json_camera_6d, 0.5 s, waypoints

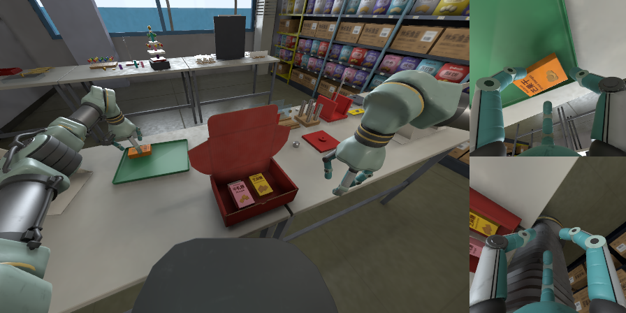R 291 74 439, 0 74 67, 46 60 -66, 44, tips 0 -30 146, 26 15 147, -25 15 147. L -465 -49 720, -7 60 79, -94 23 -26, 78, tips 0 47 146, 40 -23 146, -41 -24 146. Base. Head 0 42. Camera 508, 0 -73 -68
{"right": {"position": [0.291, 0.074, 0.439], "rotation": [0.886, -0.314, 0.341, 0.464, 0.596, -0.655], "gripper": 0.044, "thumb": [0.000, -0.030, 0.146], "index": [0.026, 0.015, 0.147], "middle": [-0.025, 0.015, 0.147]}, "left": {"position": [-0.465, -0.049, 0.720], "rotation": [0.337, 0.763, -0.551, -0.939, 0.229, -0.257], "gripper": 0.078, "thumb": [0.000, 0.047, 0.146], "index": [0.040, -0.023, 0.146], "middle": [-0.041, -0.024, 0.146]}, "base": [0.000, 0.000, 0.000], "head": [0.000, 0.742]}

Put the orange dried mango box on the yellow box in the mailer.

{"right": {"position": [0.291, 0.074, 0.440], "rotation": [0.886, -0.314, 0.341, 0.464, 0.597, -0.655], "gripper": 0.044, "thumb": [0.000, -0.030, 0.146], "index": [0.026, 0.015, 0.147], "middle": [-0.026, 0.015, 0.147]}, "left": {"position": [-0.465, -0.029, 0.741], "rotation": [0.339, 0.751, -0.567, -0.939, 0.230, -0.256], "gripper": 0.066, "thumb": [0.000, 0.041, 0.146], "index": [0.035, -0.021, 0.146], "middle": [-0.035, -0.020, 0.146]}, "base": [0.000, 0.000, 0.000], "head": [0.000, 0.742]}
